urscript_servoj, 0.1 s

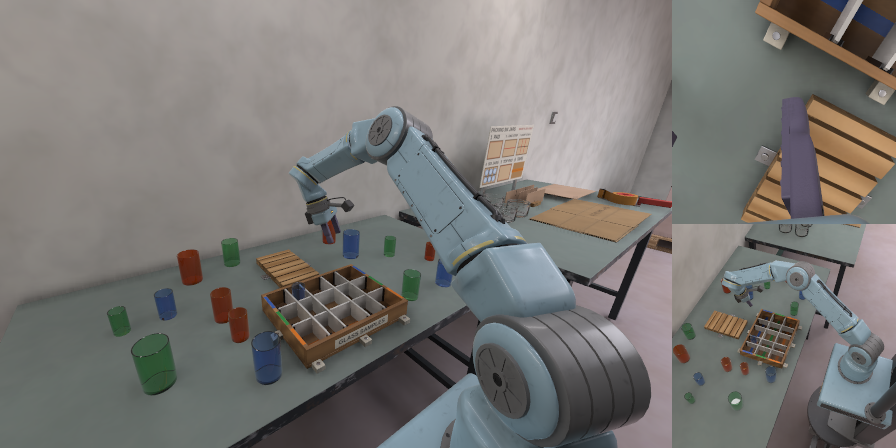R joints 21 57 28 66 -66 97 -58, 654 -133 130, -27 -21 -94, -63 78 0, 70. Torso joints 520. Base. Camera -4 315 476, 76 -54 -35, -58 -82 1
servoj([0.3735, 0.9939, 0.4912, 1.1434, -1.1553, 1.6957, -1.0129])
rq_move(8)
set_torso([0.520])
set_base([0.000, 0.000, 0.0000])

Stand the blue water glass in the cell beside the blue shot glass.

servoj([0.3880, 1.0585, 0.4500, 0.9820, -1.2030, 1.7215, -1.2747])
set_base([0.000, 0.000, -0.0001])
